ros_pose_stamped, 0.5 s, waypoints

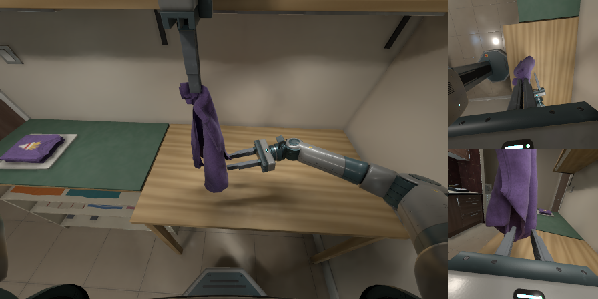R 537 -18 172, -14 98 -14, 99 14 0, 41. L 489 64 513, 0 0 -100, 100 0 0, 4. Base. Head 0 48. Camera 135 -1 694, 67 0 -75, 0 -100 0
right_pose: {position: {x: 0.5366, y: -0.0180, z: 0.1717}, orientation: {x: -0.496, y: -0.569, z: -0.430, w: 0.495}}
right_gripper: {position: 0.0410}
left_pose: {position: {x: 0.4887, y: 0.0644, z: 0.5133}, orientation: {x: 0.707, y: 0.707, z: 0.002, w: 0.000}}
left_gripper: {position: 0.0040}
base: {forward: 0.0000, left: 0.0000, turn_left: 0.000}
head: {pan: 0.002, tilt: 0.837}

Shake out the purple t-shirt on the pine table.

right_pose: {position: {x: 0.5316, y: 0.0226, z: 0.1673}, orientation: {x: -0.498, y: -0.569, z: -0.430, w: 0.493}}
left_pose: {position: {x: 0.4886, y: 0.0647, z: 0.5135}, orientation: {x: 0.707, y: 0.707, z: 0.002, w: 0.000}}
left_gripper: {position: 0.0056}
head: {pan: 0.003, tilt: 0.837}
